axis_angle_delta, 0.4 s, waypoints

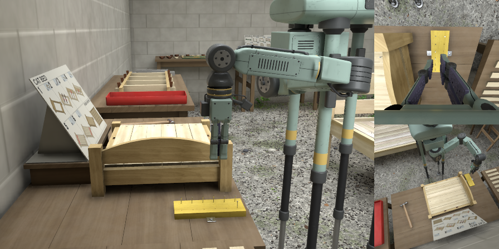R 497 368 169, 1 0 -100, 0 100 0, 16. Base. Camera 645 1261 489, -7 -96 -26, -100 8 -1

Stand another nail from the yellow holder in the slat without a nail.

position: -4.5 3.0 -9.7; rotation: 0.05 1.00 -0.07 0.4
